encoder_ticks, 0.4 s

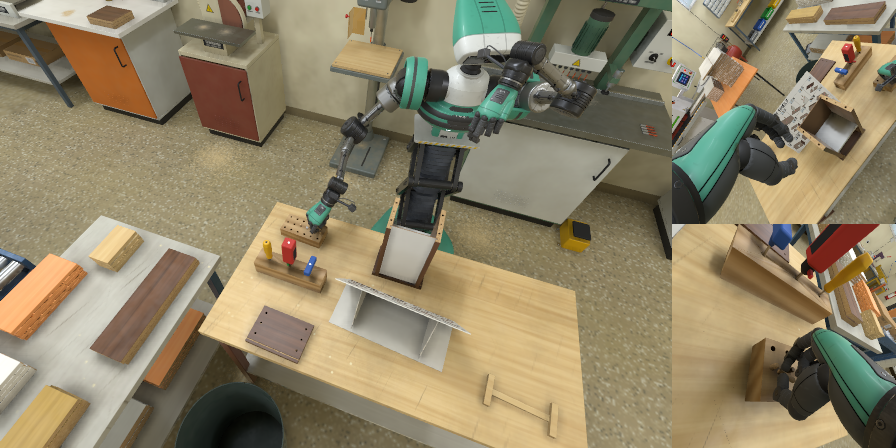R joints 7 41 -1 86 14 -65 38, 477 -511 52, -6 -9 -99, 80 -59 0, 0, tips 18 36 106, 19 54 108, 7 43 65, -10 41 59, -22 41 53. L joints 120 13 -70 71 -90 93 -152, 472 -44 604, -1 6 -100, -83 56 4, 22, tips 15 -28 124, 24 -66 126, 7 -65 125, -10 -40 66, -21 -39 59. Torso joints 355. Base. Camera 1305 -361 1209, -60 -6 -80, -13 99 3
2127,2520,2036,3026,2211,1312,2485,0,18,36,106,19,54,108,7,43,65,-10,41,59,-22,41,53,3410,2199,1248,2860,1026,3104,313,22,15,-28,124,24,-66,126,7,-65,125,-10,-40,66,-21,-39,59,355,0,0,2048

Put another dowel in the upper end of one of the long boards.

2127,2529,2045,3047,2222,1289,2481,0,18,40,105,20,50,106,7,44,65,-10,42,57,-22,42,52,3410,2199,1248,2860,1026,3104,313,22,15,-28,124,24,-66,126,7,-65,125,-10,-40,66,-22,-39,59,355,0,0,2048
